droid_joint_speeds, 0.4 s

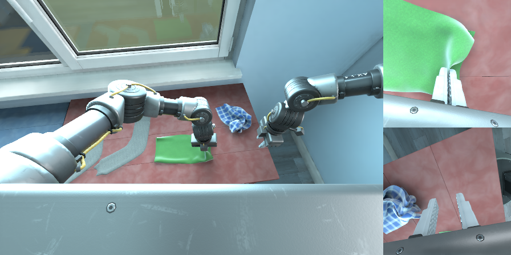R joints 88 43 -125 121 -58 -19 72, 389 -304 921, 0 0 -100, -100 0 0, 32. L joints 64 -6 -108 77 -63 -21 -12, 396 -68 821, -1 -12 -99, -5 -99 12, 2. Torso joints 871. Base. Head 0 61. Camera 116 -3 1549, 48 0 -88, 0 -100 0

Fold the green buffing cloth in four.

[0.00, 0.01, 0.00, -0.01, 0.01, 0.00, -0.02, 0.71, 0.00, 0.01, 0.00, -0.01, 0.00, 0.01, -0.01, 1.00, 0.000, 0.000, 0.000, 0.000, 0.00, 0.00]
